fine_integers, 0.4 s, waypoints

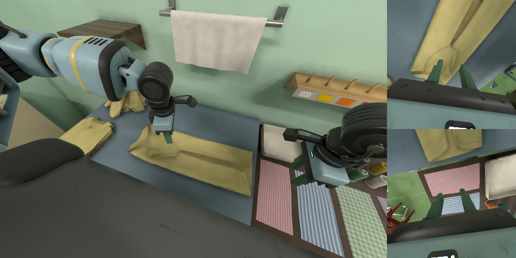R 406 -207 141, 0 0 -100, 100 1 0, 40. L 405 200 141, -1 -1 -100, -93 -36 1, 40. Base. Head 20 52. Camera 179 27 518, 58 21 -78, 35 -94 0
40599,-20735,14124,22102,22285,-8,4040,40549,20030,14068,25813,-17689,-7,4030,0,0,0,3528,9005

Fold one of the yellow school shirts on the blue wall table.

37891,-19369,12777,24970,18964,303,4040,45664,13564,13617,22220,-21810,-59,4030,-3,-31,-2,3512,8984
